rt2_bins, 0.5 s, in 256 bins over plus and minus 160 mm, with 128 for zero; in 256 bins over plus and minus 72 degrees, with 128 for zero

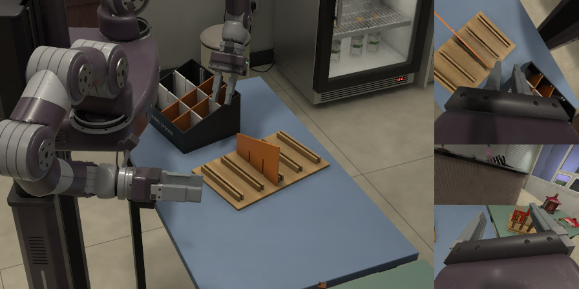R 256 -299 296, 100 -1 -7, 2 -91 41, 94. L 292 244 169, -19 -54 -82, -95 30 2, 26. Base. Camera 336 -1413 1187, -3 82 -58, 100 3 0

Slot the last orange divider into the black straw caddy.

0 128 128 128 128 128 128 0 176 75 129 121 130 184 186 128 128 128
